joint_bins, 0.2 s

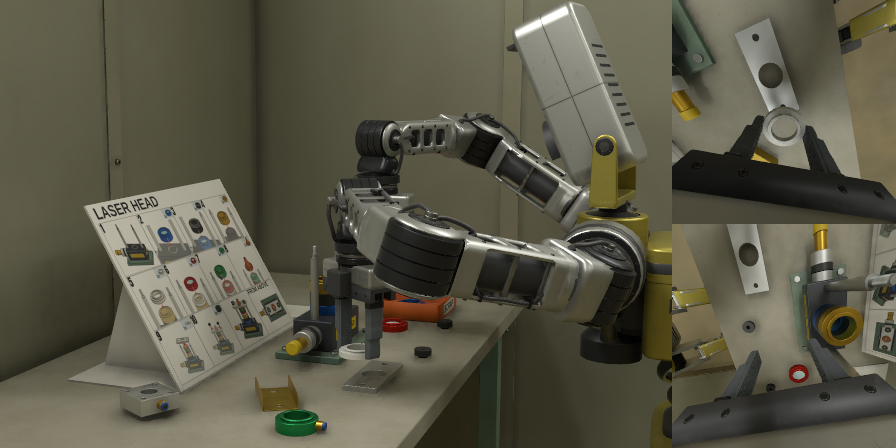R joints 122 13 -99 87 -59 90 -21, 408 -2 141, 0 1 -100, 100 5 0, 66. L joints 112 56 -97 118 106 -95 -62, 370 214 69, 0 1 -100, -83 56 0, 55. Torso joints 228. Base. Camera -50 1498 441, 33 -93 -14, -94 -33 0

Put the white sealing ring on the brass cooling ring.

125 151 129 153 121 127 102 154 132 99 131 115 137 130 167 104 129 128 128 128
